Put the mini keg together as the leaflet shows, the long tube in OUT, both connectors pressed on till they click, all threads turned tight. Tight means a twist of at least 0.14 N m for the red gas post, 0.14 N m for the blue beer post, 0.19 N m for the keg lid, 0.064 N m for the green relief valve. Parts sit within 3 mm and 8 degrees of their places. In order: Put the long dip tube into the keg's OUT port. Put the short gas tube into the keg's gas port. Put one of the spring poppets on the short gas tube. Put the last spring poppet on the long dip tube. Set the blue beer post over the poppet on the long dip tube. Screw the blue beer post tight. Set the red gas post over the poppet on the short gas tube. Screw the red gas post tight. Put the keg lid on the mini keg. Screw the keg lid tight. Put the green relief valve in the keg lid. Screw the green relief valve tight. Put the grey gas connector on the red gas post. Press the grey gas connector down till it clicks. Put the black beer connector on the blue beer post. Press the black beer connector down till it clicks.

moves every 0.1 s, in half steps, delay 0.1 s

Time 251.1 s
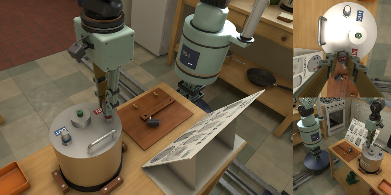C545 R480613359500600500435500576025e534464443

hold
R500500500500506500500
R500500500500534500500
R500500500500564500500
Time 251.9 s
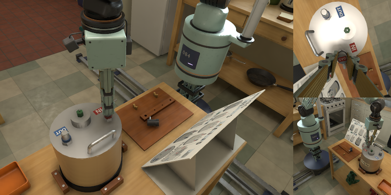C545 R480613359500600500492500600025e534464442

R500498498500580500500
R500498498500582500500
R500500500500582500500
R500500498500582500500
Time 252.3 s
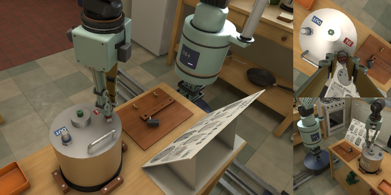C545 R480612359500600500550500586025e534465442

R500500498498582500500
R500500498498580500500
R500502498498562500500
R500506498500530500500
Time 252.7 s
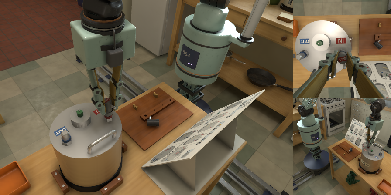C545 R480613359500600500590500544025e534465442

R500510498500508500500
R500514498
R500520498
R500524498
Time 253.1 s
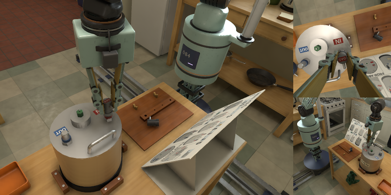C545 R480613359500600500593500536025e534465442

R500528500
R500530500
R500524500
hold
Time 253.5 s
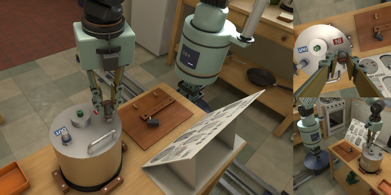C545 R480615358500600500593500536025e534466441

hold
R500516500
R500510500
R500504500
R500498500
R500496500
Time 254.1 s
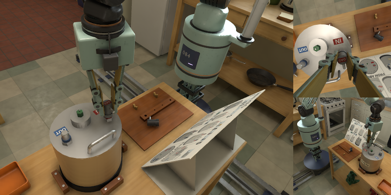C545 R480615358500600500593500536025e534465442

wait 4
R500492500
hold
hold
R500492500500500500520
hold
hold
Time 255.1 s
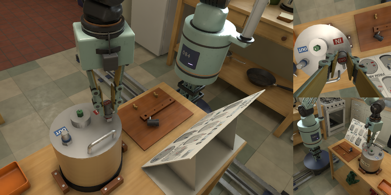C545 R480614358500600500593500536031e534465442

hold
hold
hold
R500492500
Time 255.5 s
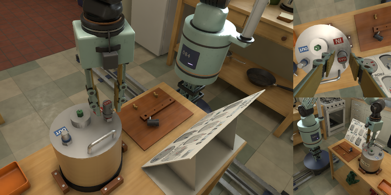C545 R480613358500600500593500536045e534465442

R500476500
R502448502
R504420504
R512406512
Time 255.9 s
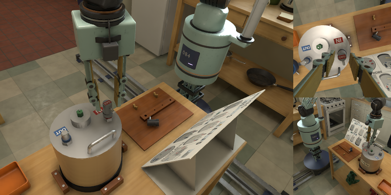C545 R481603359500600500593500536045e536461446

R525410525
R541446541
R554498554
R558546556500494496500
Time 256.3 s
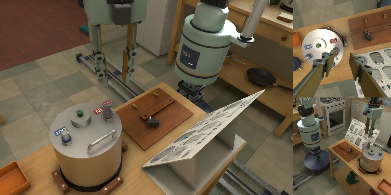C545 R489592367499600499593501536045e544451455

R554570552496482490500
R547580547492470486500
R543584543491464482500
R539580537489460480500
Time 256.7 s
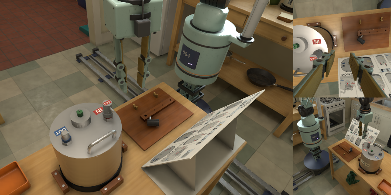C545 R498606376506600495586497551045e545449458

R533574531489458478500
R529570529489456478500
R529568525487454478500
R529570527487454476500
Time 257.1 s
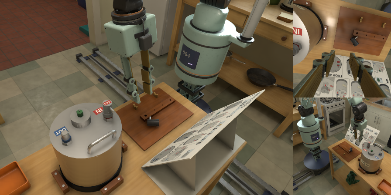C545 R507624384525597491561491579045e534455455

R527572527485452476500
R529578527485450476500
R533586529485450476500
R533592529487452478500
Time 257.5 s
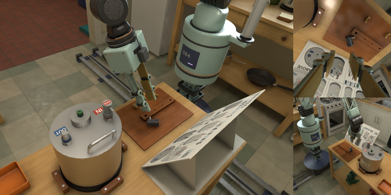C545 R513640389544590494527493596045e520468448

R533592529487458480500
R531582523491466484500
R523568519492476490500
R516548512496486494500
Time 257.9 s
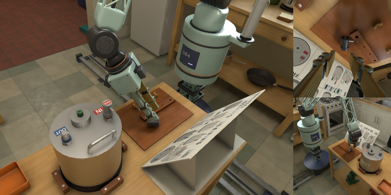C545 R520658395555583500501499600045e510484438

R510528506
R504514500
hold
R500500500
